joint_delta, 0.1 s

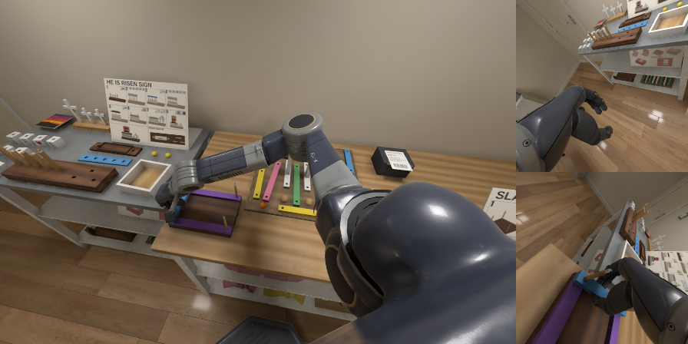R joints 24 83 -107 82 58 -41 27, 571 -26 48, 14 -13 -98, 70 71 0, 20, tips 14 29 124, 23 63 125, 6 64 125, -10 43 56, -22 41 51. L joints 87 57 -49 118 59 -102 13, 386 411 221, 0 0 -100, -99 -17 0, 32, tips 15 -23 124, 23 -70 125, 7 -70 125, -10 -40 66, -22 -39 59. Torso joints 575. Base. Head -34 46. Camera 100 -44 617, 57 -39 -72, -56 -83 0

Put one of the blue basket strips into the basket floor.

R500500500499501500499503t500498500i500503500m500503500r500500500l501499501 L500500500500500500500501t500500500i500500500m500500500r500500500l501500499 B500500500
